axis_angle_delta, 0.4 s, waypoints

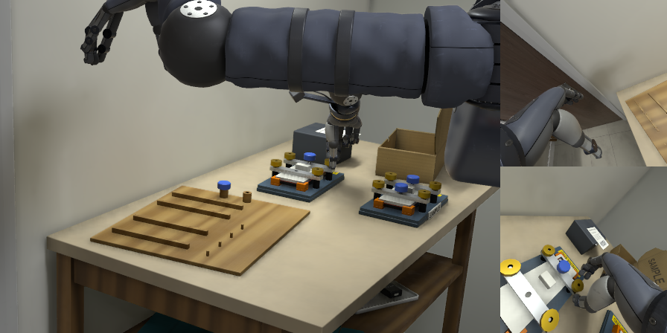R 413 -637 64, 0 -8 -100, 18 -98 8, 38, tips 14 20 125, 24 73 125, 7 73 125, -9 40 65, -21 39 58. L 611 -4 357, 0 0 -100, -100 0 0, 96, tips 15 12 123, 21 -106 124, 4 -106 125, -13 -107 122, -28 -104 102. Base. Camera 72 1142 578, 28 -92 -29, -95 -30 6

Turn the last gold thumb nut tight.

right position: -0.4 -1.2 0.6; rotation: -0.96 -0.27 0.00 7.6; gripper: 3.8; thumb: 0.0 0.0 0.0; index: 0.0 0.0 0.0; middle: 0.0 0.0 0.0; ring: 0.0 0.0 0.1; little: 0.0 0.0 0.1
left position: 0.0 0.0 0.0
base: 0.0 0.0 0.0
